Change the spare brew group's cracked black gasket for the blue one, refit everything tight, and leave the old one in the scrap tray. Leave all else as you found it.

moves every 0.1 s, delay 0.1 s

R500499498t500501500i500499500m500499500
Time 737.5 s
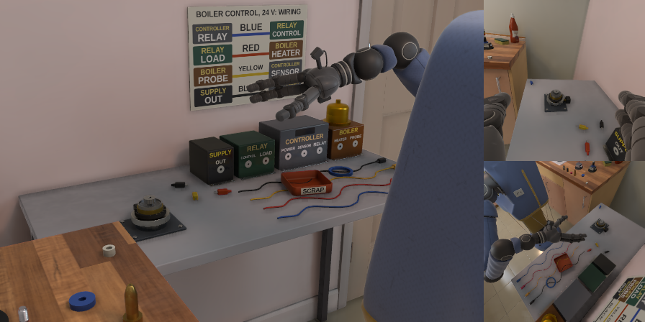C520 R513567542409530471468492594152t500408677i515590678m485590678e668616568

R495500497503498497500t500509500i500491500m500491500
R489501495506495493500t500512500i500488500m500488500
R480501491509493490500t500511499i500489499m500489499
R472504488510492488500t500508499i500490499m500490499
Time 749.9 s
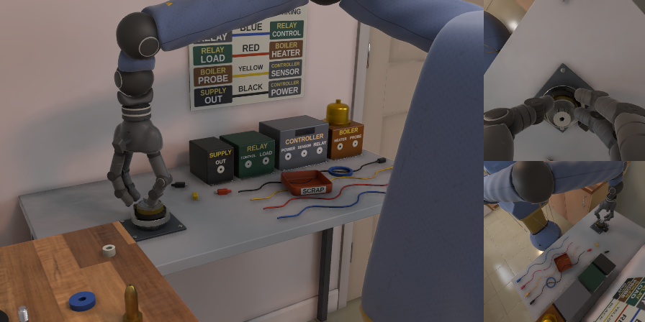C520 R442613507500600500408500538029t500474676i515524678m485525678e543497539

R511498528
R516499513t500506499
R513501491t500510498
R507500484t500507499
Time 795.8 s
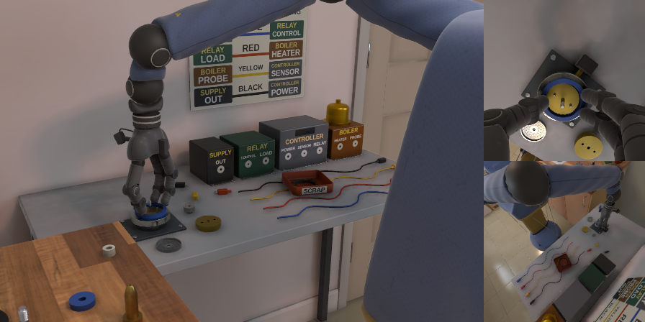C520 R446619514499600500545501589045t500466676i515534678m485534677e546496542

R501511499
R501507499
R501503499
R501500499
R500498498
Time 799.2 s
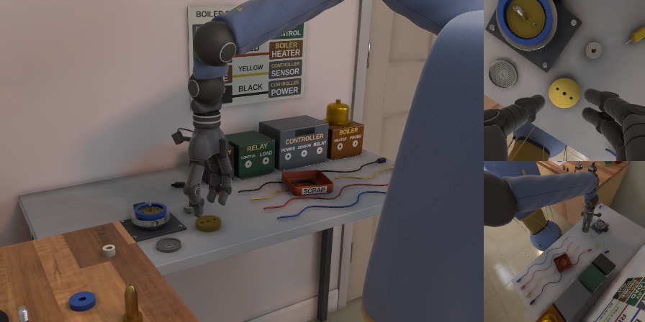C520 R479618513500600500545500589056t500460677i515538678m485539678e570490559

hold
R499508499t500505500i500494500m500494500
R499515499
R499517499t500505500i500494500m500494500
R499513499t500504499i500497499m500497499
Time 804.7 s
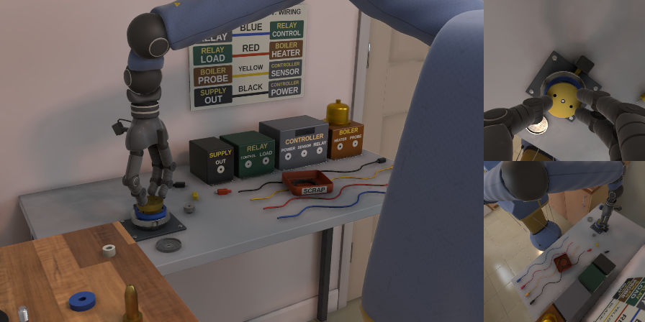C520 R446614514500600500545500589033t500472676i515527678m485527678e547492541

hold
hold
R500500499i500480492
Rt500519493i500486495m500486495
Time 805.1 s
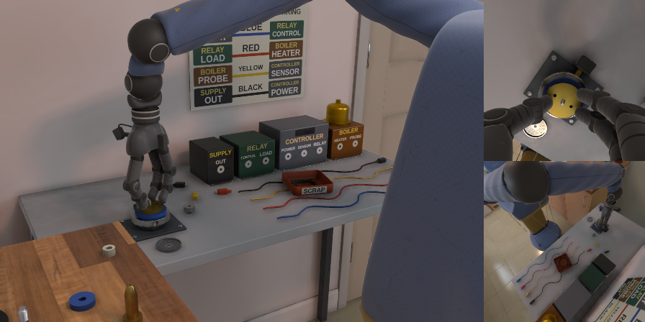C520 R446616514500600500545500589033t500472676i515527678m485527678e547494542

Rt500505498i500497498m500497498
Rt500495500i500505500m500505500
Rt500494500i500506500m500506500
R501499500t500493501i500507500m500507500
Rt500493501i500503500m500503500
hold
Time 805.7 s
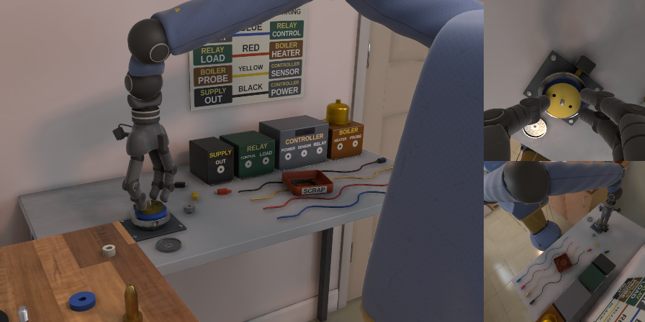C520 R446616514500600500545500589043t500467676i515533678m485533678e547494542

R500499498t500496501
hold
hold
Rt500501500
R500497499t500502499
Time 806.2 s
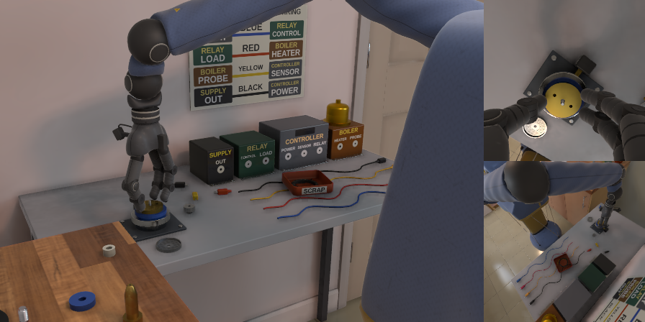C520 R446616514500600500545500589048t500463677i515533678m485533678e547494542

R501489497t500503499
R504480493
R512481478
R520489462
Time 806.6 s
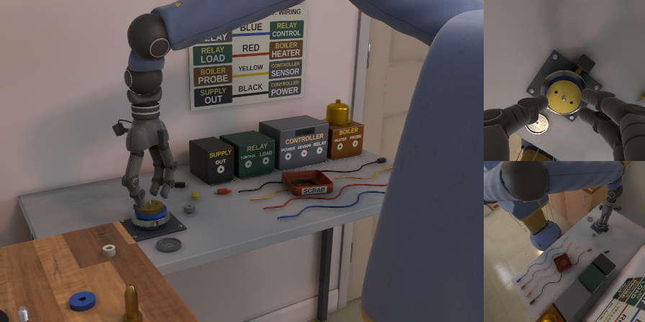C520 R446612513500600500545500589045t500465676i515533678m485533678e548491541

R525498454
R525505455
R519515466
R511523478
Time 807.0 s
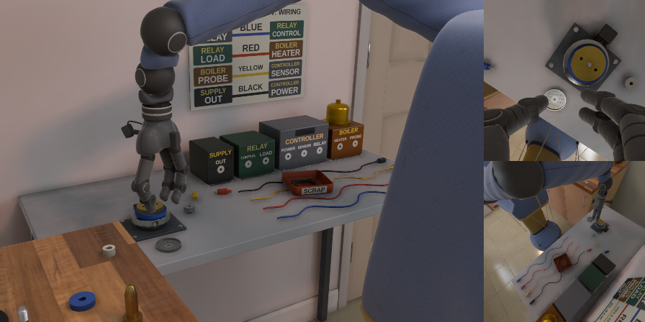C520 R456611496500600500545500589045t500465676i515533678m485533678e550489542

R505523489
R502517495
R501508498
hold
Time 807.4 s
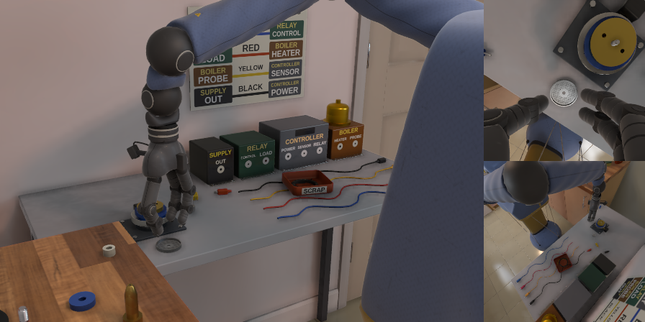C520 R459620490500600500545500589045t500465676i515533678m485533678e547494543

hold
R500506499
R500514499
R500517498
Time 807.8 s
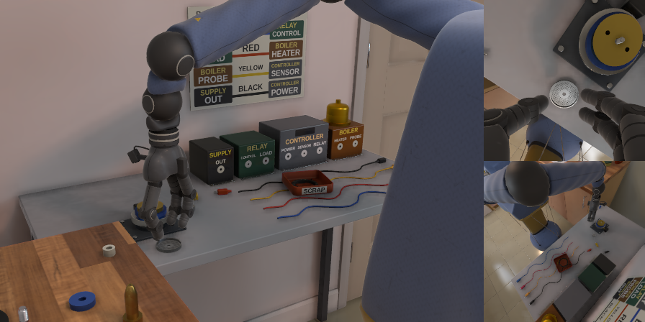C520 R459622490500600500545500589045t500465676i515533678m485533678e547495543

R500513499
R500509499
R500505500
R500502499
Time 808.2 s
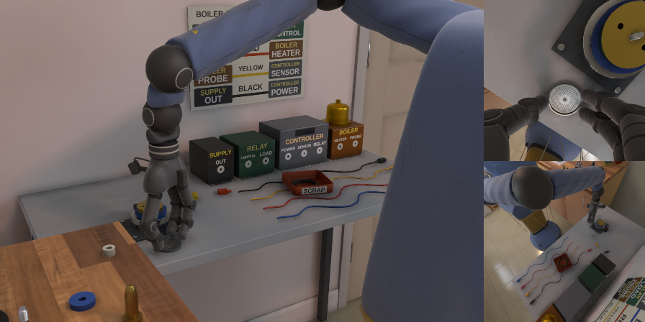C520 R459628490500600500545500589045t500465676i515533678m485533678e545499543

hold
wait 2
Rt500508500i500492500m500492500
Rt500511500i500488500m500488500
Rt500511500i500488500m500488500
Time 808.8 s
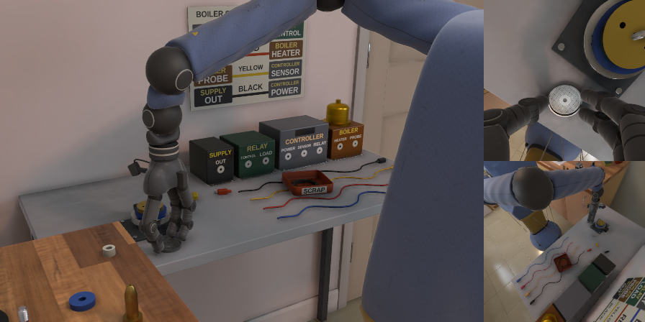C520 R459628490500600500545500589042t500467676i515532678m485532678e545500543

Rt500504500i500497500m500497500
Rt500507498i500495498m500494498
Rt500514495i500489496m500489496
Rt500519492i500485494m500484494
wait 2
Ri500485495
hold
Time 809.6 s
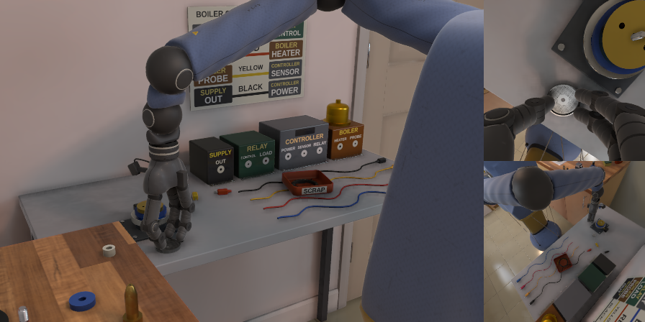C520 R459628490500600500545500589028t500474676i515525678m485525678e545500543

hold
R501493499
R501485499
R500472500
R499463501e507476494
R494459509
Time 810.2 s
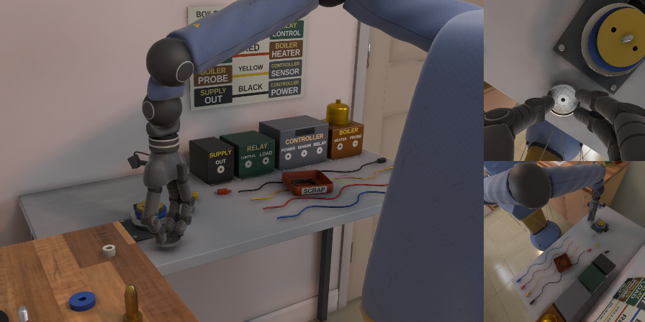C520 R459622490500600500545500589028t500474676i515525678m485525678e547496543

R489462520
R482475533
R478489540
R479499540
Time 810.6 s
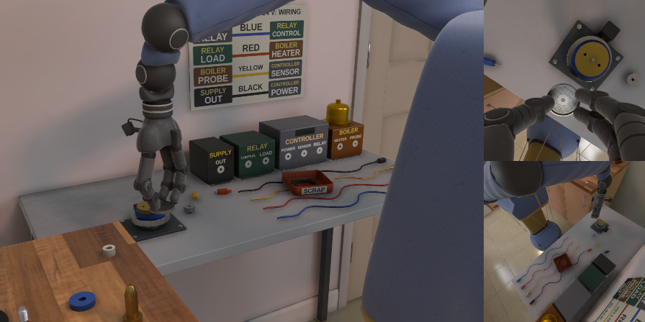C520 R454608498500600500545500589028t500474676i515525678m485525678e550487541

R482501534
R488503522
R493505512
hold
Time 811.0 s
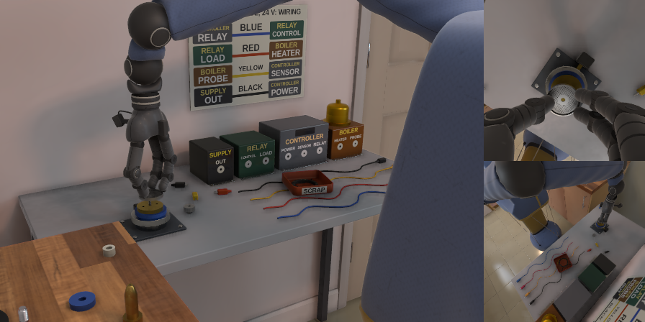C520 R446608512501600499545501589028t500474676i515525678m485525678e549489541

hold
hold
R500499499
hold
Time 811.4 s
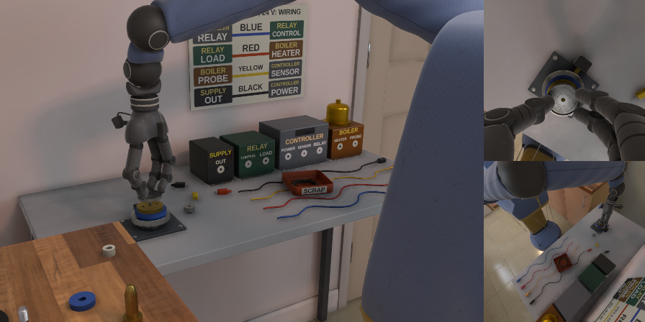C520 R446610514500600500545500589028t500474676i515525678m485525678e548490541

R500500499
R501501499
R501502499
R500502499
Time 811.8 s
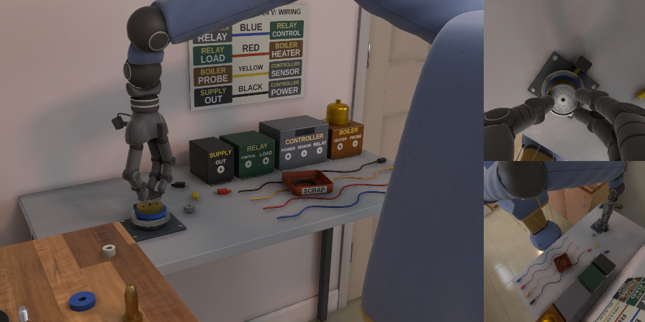C520 R446610514500600500545500589028t500474676i515525678m485525678e548490541

R500503499
R500504499
R501505499
R500505499
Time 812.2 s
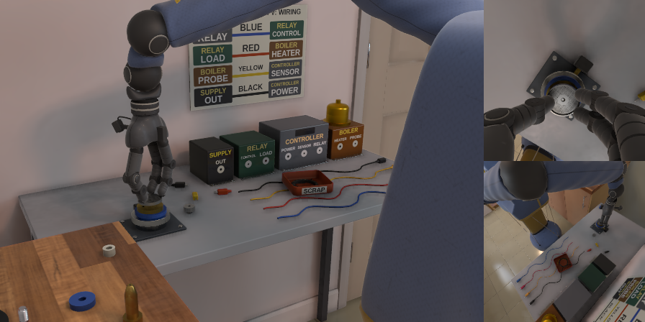C520 R446612514500600500545500589028t500474676i515525678m485525678e548491541

R500505499
R500505499
hold
hold
